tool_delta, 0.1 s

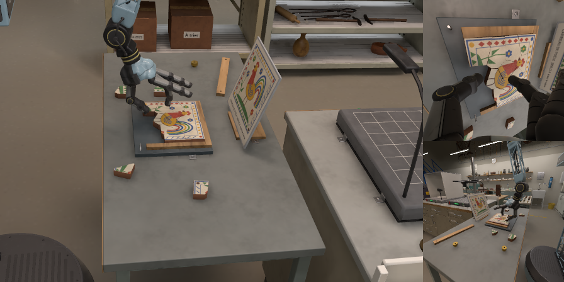R -123 935 1500, 40 92 2, 92 -40 4, 54, tips 0 -35 176, 30 127 155, 0 43 178, -30 126 155. Base. Camera 1013, 4 58 81, 100 -7 0

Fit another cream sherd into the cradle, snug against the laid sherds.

R495503499502499503504t500492500i500498502m500498500r500498502 B500500500
